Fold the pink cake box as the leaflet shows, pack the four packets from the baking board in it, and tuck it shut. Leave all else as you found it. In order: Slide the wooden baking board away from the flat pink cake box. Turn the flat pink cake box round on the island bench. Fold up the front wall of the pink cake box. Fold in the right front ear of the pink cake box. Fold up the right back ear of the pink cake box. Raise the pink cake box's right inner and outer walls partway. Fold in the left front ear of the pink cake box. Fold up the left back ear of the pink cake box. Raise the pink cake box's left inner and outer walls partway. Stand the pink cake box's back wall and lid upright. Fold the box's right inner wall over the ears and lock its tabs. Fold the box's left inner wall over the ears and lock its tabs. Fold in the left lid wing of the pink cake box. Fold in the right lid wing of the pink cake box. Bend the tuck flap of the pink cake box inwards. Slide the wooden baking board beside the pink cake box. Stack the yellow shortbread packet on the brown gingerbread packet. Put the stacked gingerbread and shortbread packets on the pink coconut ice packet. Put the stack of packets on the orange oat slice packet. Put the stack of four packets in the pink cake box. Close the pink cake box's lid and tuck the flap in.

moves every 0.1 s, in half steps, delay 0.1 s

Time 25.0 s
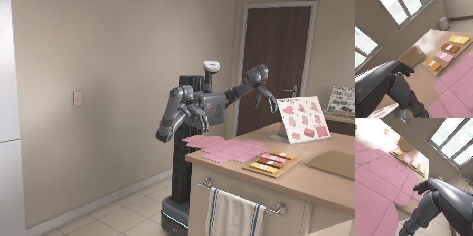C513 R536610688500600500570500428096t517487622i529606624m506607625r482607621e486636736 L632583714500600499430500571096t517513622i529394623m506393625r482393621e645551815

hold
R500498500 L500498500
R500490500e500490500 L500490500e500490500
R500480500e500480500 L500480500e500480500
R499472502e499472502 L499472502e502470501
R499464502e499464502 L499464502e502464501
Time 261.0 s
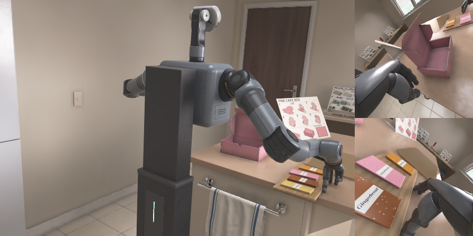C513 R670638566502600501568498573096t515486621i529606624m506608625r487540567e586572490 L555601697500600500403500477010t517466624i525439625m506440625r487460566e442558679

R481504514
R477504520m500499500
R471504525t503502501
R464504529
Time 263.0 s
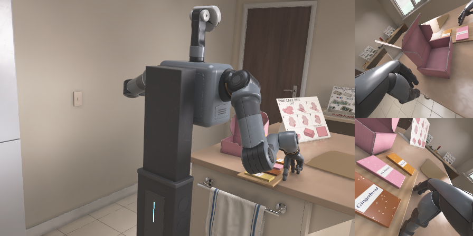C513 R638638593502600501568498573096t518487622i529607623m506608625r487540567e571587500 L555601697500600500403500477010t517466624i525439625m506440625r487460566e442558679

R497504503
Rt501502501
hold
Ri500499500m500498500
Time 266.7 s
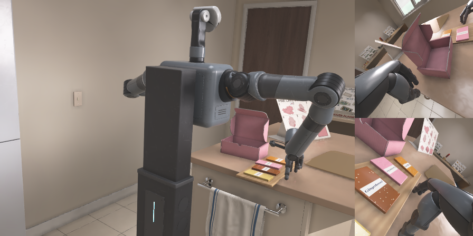C513 R638634590502600502551497586096t518486622i528598626m506605625r487540567e621527502 L555601697500600500403500477010t517466624i525439625m506440625r487460566e442558679

R491488484501470502500i501508498m500502500e493474498
R491492484500470503500
R493496477498474501500
R494492478500474500500e453550446
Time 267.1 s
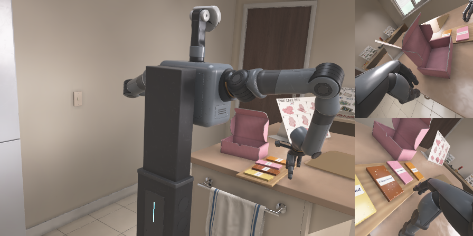C513 R636631587501600502529497596096t517487622i529606623m506607624r487540567e619522501 L555601697500600500403500477010t517466624i525439625m506440625r487460566e442558679

R491490474500468500500
R486492475500464500500
R483496475502464499500
R481498475500464500500
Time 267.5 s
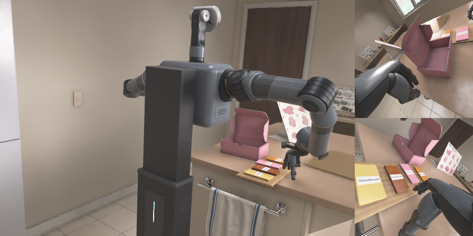C513 R633630581501600502502498600096t517487622i529606623m506608625r487540567e606535488 L555601697500600500403500477010t517466624i525439625m506440625r487460566e442558679

R478500472500464500500
R476500473501464502500
R474500473501464502500
R469500471500464500500
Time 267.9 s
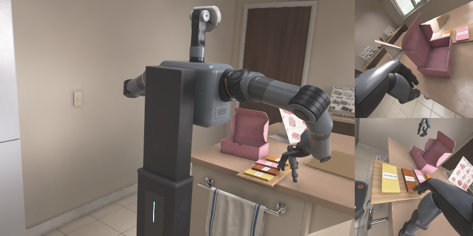C513 R628630575500600503475497597096t517487622i529606623m506608625r487540567e601538485 L555601697500600500403500477010t517466624i525439625m506440625r487460566e442558679

R465502469500464500500
R461502470498462501500
R455502470498464501500
R448504468500464500500
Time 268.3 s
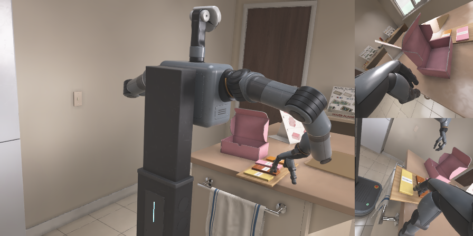C513 R620630568499600502449498586096t517487622i529606623m506608625r487540567e598537484 L555601697500600500403500477010t517466624i525439625m506440625r487460566e442558679

R437506467500464500500e478502490
R428508472500464500500e474510488
R422510483500464500500e488506495
R419512499498468501500
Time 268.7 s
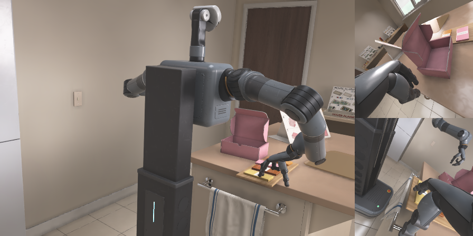C513 R605632562499600502428498569096t517487622i529606623m506608625r487540567e594538482 L555601697500600500403500477010t517466624i525439625m506440625r487460566e442558679

R426514522498476501500
R439516540500484500500
R455518542500490500500e546520529
R471516536498494501500e537526524
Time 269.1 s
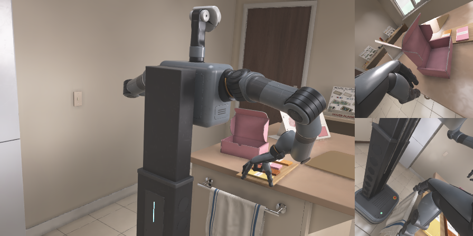C513 R591635566499600502417498556096t517487622i529606623m506608625r487540567e599539484 L555601697500600500403500477010t517466624i525439625m506440625r487460566e442558679

R487510519e517520514
R497504505501500502500e504508505
hold
hold
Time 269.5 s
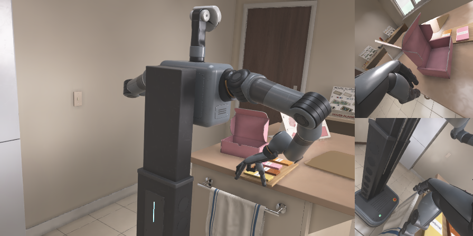C513 R587637571499600501416498554096t517487622i529606623m506608625r487540567e604543488 L555601697500600500403500477010t517466624i525439625m506440625r487460566e442558679

hold
hold
hold
hold
hold
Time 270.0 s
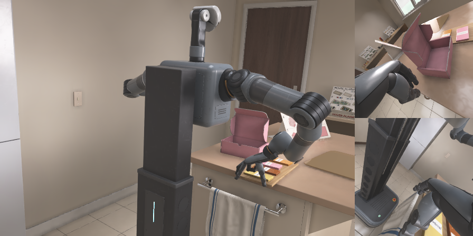C513 R588637571498600501416498554096t517487622i529606623m506608625r487540567e604543488 L555601697500600500403500477010t517466624i525439625m506440625r487460566e442558679

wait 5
R503500503
R507500508
R509500511
R510500512
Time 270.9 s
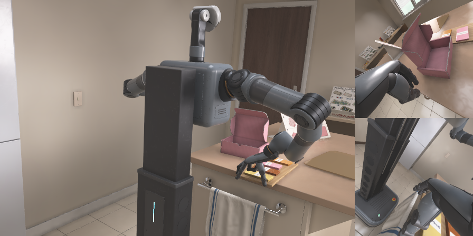C513 R589637572499600501416498554096t517487622i529606623m506608625r487540567e605544488 L555601697500600500403500477010t517466624i525439625m506440625r487460566e442558679

R513500515
R517500520
R522500526t499501500m500499500
R528500532
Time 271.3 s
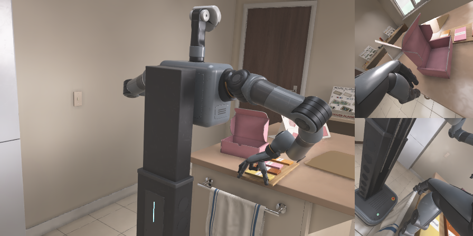C513 R592637576498600501416498554096t518487622i529606623m506608625r487540567e607547491 L555601697500600500403500477010t517466624i525439625m506440625r487460566e442558679

R533500538
R534500539
R534500539t499500500
R533500538
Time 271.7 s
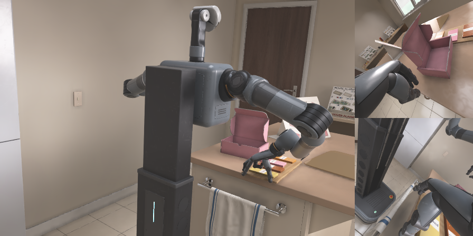C513 R599637583498600501416498554096t517487622i529606623m506607624r487540567e611552495 L555601697500600500403500477010t517466624i525439625m506440625r487460566e442558679

R529500533
R524500527t499500500
R517500520t499500499
R512500514
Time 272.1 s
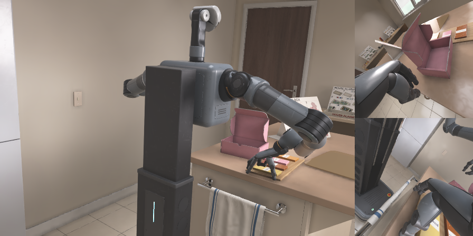C513 R605637591498600502416498554096t517487622i529606623m506607624r487540567e614559501 L555601697500600500403500477010t517466624i525439625m506440625r487460566e442558679

R508500509
Rt499502500
R503500503t499504501
R501500502t500505502
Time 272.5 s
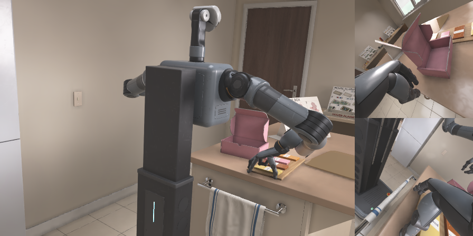C513 R606637592498600501416498554096t517489621i529606623m506607624r487540567e615559502 L555601697500600500403500477010t517466624i525439625m506440625r487460566e442558679

hold
hold
Rt500497500
Rt500495499
hold
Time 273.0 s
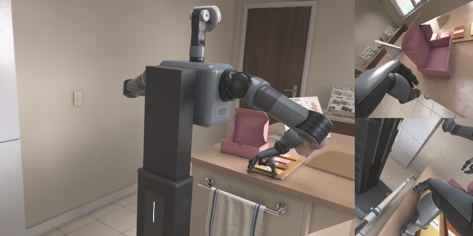C513 R606637592498600502416498554096t517490623i529606623m506607624r487540567e615559502 L555601697500600500403500477010t517466624i525439625m506440625r487460566e442558679

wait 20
Rm500499501
hold
hold
hold
hold
Rm500500499
hold
hold
hold
hold
hold
hold
hold
Rm500501500
hold
hold
hold
hold
hold
hold
hold
hold
hold
hold
hold
hold
hold
Rm500500501
hold
hold
hold
